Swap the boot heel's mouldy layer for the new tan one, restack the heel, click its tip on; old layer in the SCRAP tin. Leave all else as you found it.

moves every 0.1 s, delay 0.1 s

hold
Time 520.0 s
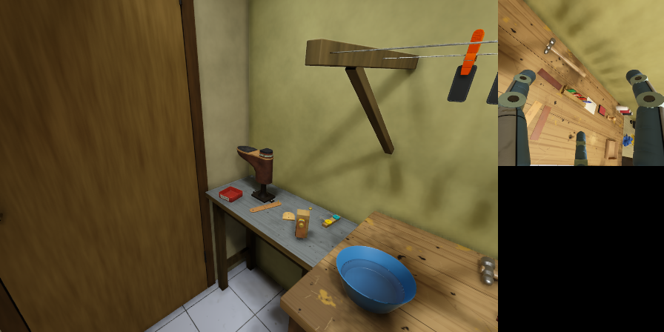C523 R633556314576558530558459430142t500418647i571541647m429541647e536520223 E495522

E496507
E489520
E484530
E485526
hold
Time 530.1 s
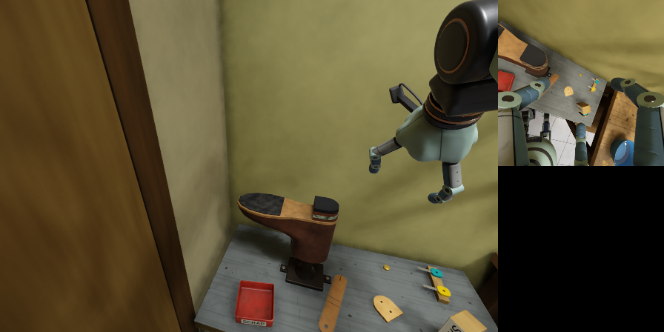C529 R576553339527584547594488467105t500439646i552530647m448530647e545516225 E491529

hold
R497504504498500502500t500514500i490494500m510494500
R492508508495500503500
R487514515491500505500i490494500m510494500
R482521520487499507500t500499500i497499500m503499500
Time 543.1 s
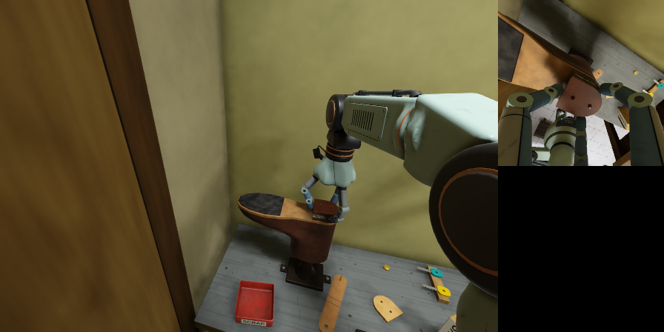C529 R551597364499600501596501471062t500462647i535519647m466519647e550528277 E491529

Rt500501500m505497500
Ri500500499m505497500
Rt500505498i495497498m504498498
Rt500510497i491495497m508496497
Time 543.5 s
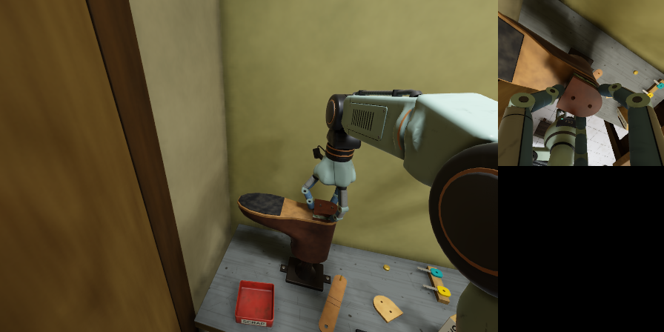C529 R551597364499600501596501471057t500463647i533519646m470517647e550528277 E491529

Rt500513497i487493497m511494496
hold
Rt500511497i488493497
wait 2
R501493500
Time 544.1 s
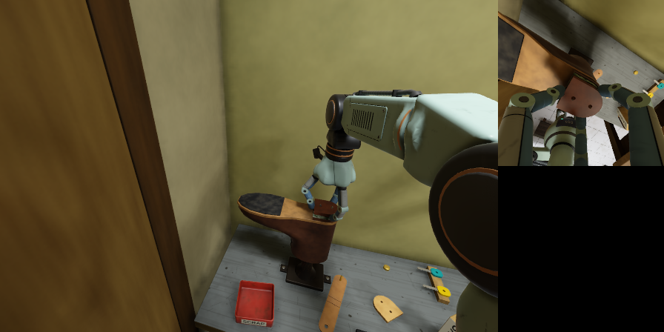C529 R551596364499600501596501471055t500465647i532519646m470517647e550527277 E491529

R501486499
R505484494503500500500
R510484486507500500500
R517490474514500500500
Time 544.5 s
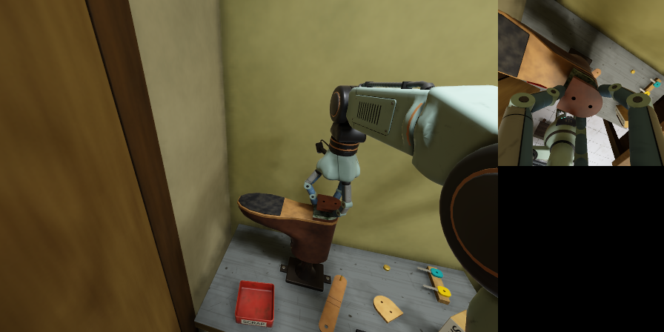C529 R553591362499600506596503471055t500465646i532519646m470517647e550525271 E491529

R522498464522500499500
R524511458527501497500
R523523457528501496500
R519532462522501496500
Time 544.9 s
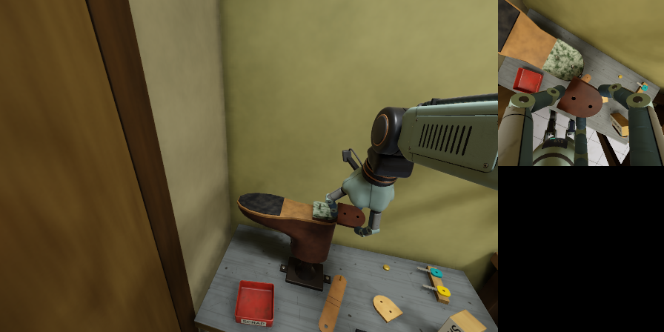C529 R564596344503589546596511473055t500465646i532519646m470517647e547516237 E491529

R515538469514501496500
R513544473504501497500
R511547475496501498500
R510549477488501500500
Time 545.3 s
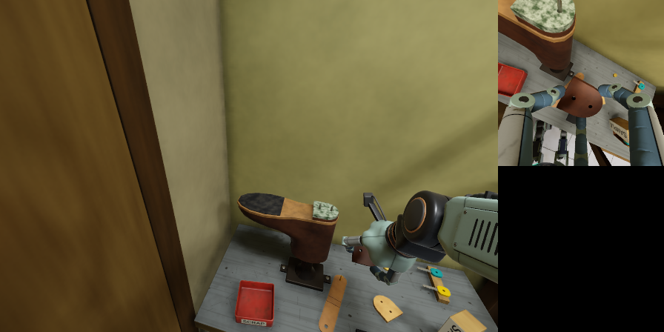C529 R569612334507586551596509473055t500465646i532519646m470517647e545516229 E491529

R509550479482501501500
R509549481478500503500
R508550481477500504500
R508549482479500504500t500510498i488491497
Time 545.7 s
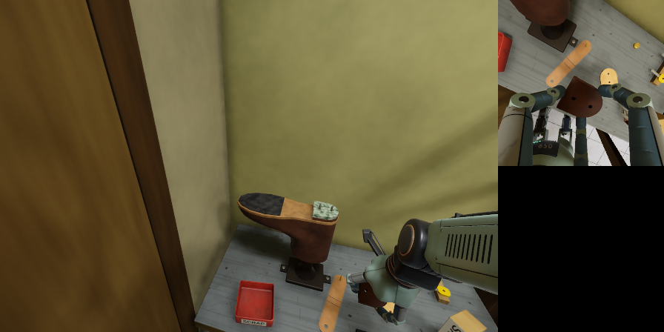C529 R572634324503597524595504470055t500465646i532519646m470517647e549517246 E491529

R508550482481500503500
R507547485486500502500
R505541488492501502500
R503532492496500501500
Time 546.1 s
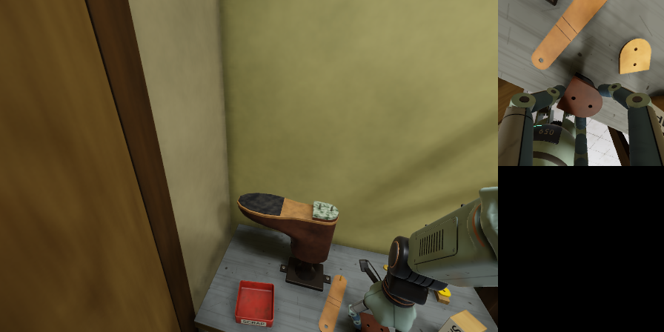C529 R575656317499600502595502469055t500465647i533518647m471517646e555523267 E491529

R501523497
R500516500
R500512500
R500507500
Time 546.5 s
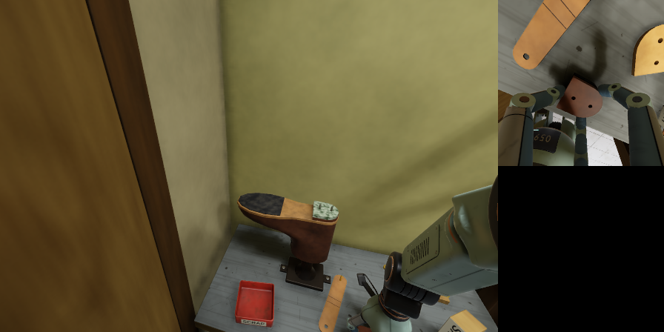C529 R575663316499600501595502470055t500465647i533518647m471517646e558526274 E491529

hold
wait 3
R500500500t500508498i491494497m509495497
R500501500t500503499i497498499m503498499
Rt500499500i501501500m499501500
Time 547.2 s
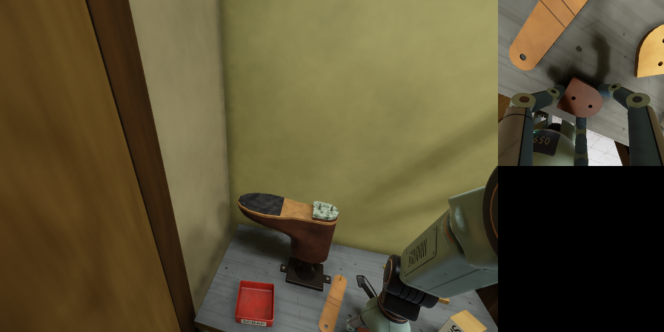C529 R575664317499600502595502470056t500465647i533519647m471518647e558526275 E491529

R500499500t500497500i503501500m497501500
R500493500t500495500i504502500m496502500
R499485501t500491500i506504500m492504500
R496475505501500500500t500494500i503502500m494503500
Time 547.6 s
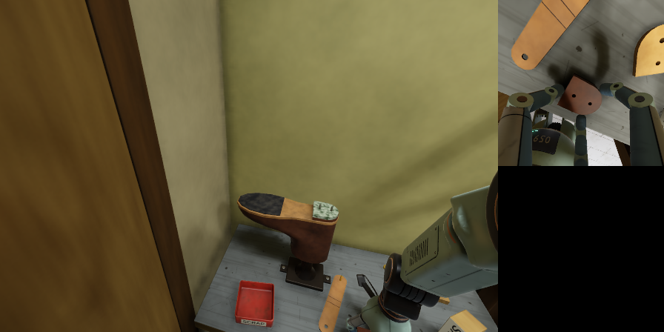C529 R575659317499600502595502470068t500458647i538522647m465520647e557525272 E491529

R491465509503500499500t500496500m495503500
R487457512508500498500
R485454514512500498500
R484452516517500498500
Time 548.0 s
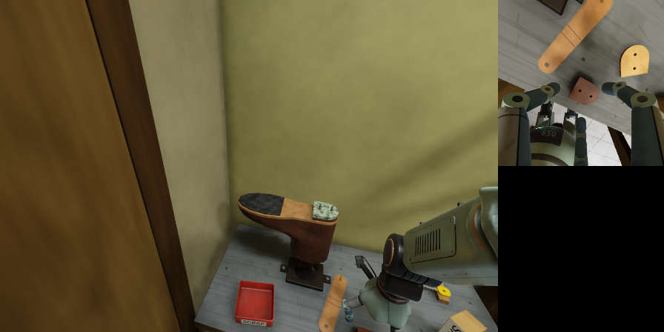C529 R569640323502599516595503470073t500456647i538522647m462522647e551519256 E491529

R484453517520500498500
R485453517521500498500
R486453518520499499500
R486453519517499500500
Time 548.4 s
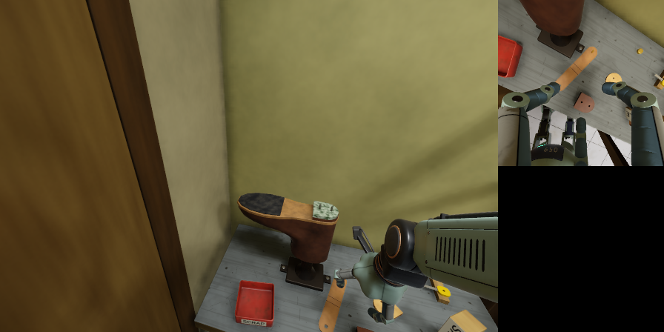C529 R563620331504590544596509473073t500456647i538522647m462522647e547516234 E491529

R486453521513499501500
R486454523
R487456526498499502500
R488458530488499502500
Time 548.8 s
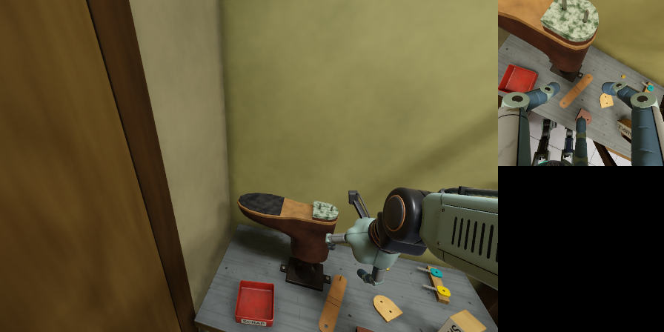C529 R557599342502588548596512474073t500456647i538522647m462522647e547516229 E491529

R488462534480500502500
R489469539475500502500
R489476543473499501500
R491490540477499501500
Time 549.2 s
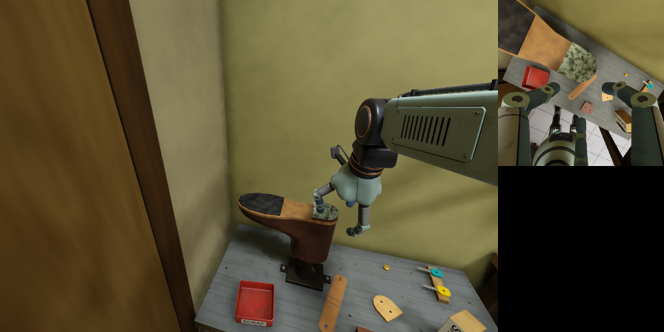C529 R553588355500598518596505472073t500456647i538522647m462522647e550519257 E491529

R493501534483500501500
R496511520491500500500
R498517508496500500500
R499519502
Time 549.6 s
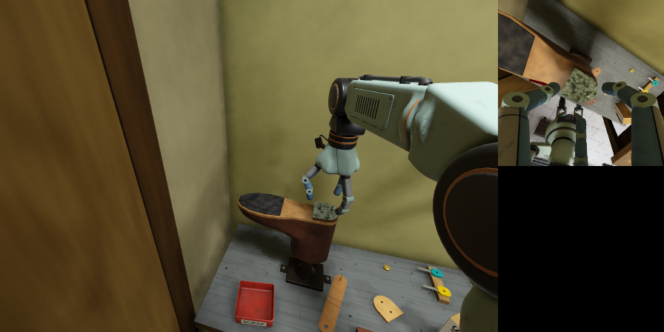C529 R551591364499600500596501471073t500456647i538522647m462522647e550528277 E491529

R500519500
R500516500500500500500
R500514500
R500508500
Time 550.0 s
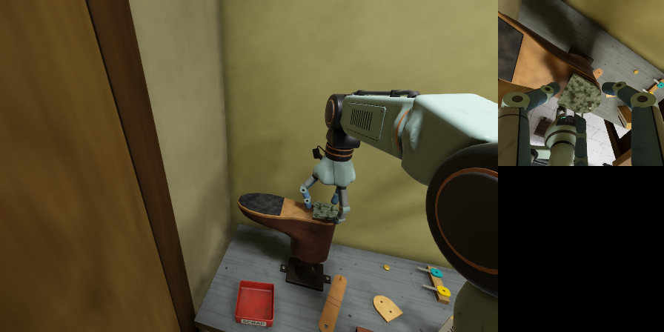C529 R551598364499600500596501471073t500456647i538522647m462522647e550528278 E491529

hold
R500500500
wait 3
Rt500505500i496498500m504497500
hold
